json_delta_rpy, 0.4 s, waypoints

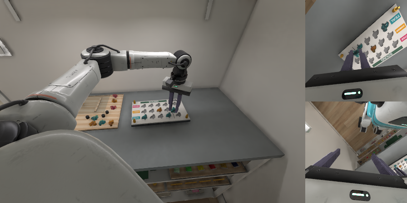R 293 -232 383, 0 0 -100, 0 100 0, 128. L 536 282 72, -1 0 -100, -29 96 0, 23. Base. Head 43 39. Camera 133 58 486, 57 53 -63, 68 -73 0

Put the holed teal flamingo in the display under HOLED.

{"right": {"position": {"x": -0.1, "y": 0.1, "z": 0.0}, "rotation": {"roll": 0.1, "pitch": 0.1, "yaw": 0.0}}, "left": {"position": {"x": 25.9, "y": -20.7, "z": -16.1}, "rotation": {"roll": 0.0, "pitch": -0.3, "yaw": -7.2}, "grip": 0.00}, "base": {"forward": -0.1, "left": 0.0, "turn_left": 0.0}}
